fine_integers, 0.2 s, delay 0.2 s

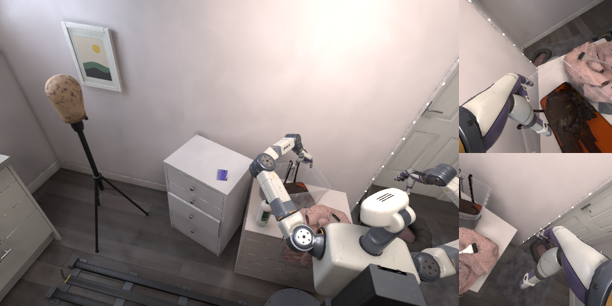R 450 -260 457, 0 0 -100, 100 0 0, 96, tips 15 -12 123, 21 106 124, 4 106 125, -13 107 122, -28 104 102. L 631 170 299, -2 -2 -100, -33 94 -1, 72, tips 15 13 123, 15 -105 123, 6 -44 74, -10 -40 66, -22 -39 60. Base. Camera -486 479 1257, 75 9 -65, 20 -97 9
44996,-26040,45689,-22224,-22195,6,9600,1495,-1203,12306,2111,10565,12424,395,10632,12532,-1254,10668,12163,-2809,10437,10222,63141,16978,29937,5270,-30782,272,7207,1542,1261,12290,1502,-10533,12343,627,-4359,7432,-1009,-4050,6580,-2157,-3916,5975,0,0,0

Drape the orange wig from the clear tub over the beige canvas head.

44994,-26013,45699,-22225,-22196,9,9600,1492,-1200,12307,2112,10562,12425,393,10631,12533,-1256,10666,12164,-2810,10436,10223,63110,17072,30277,5120,-30940,-120,7227,1571,1250,12342,1494,-10582,12344,629,-4324,7413,-1012,-4054,6596,-2132,-3960,5901,0,1,0
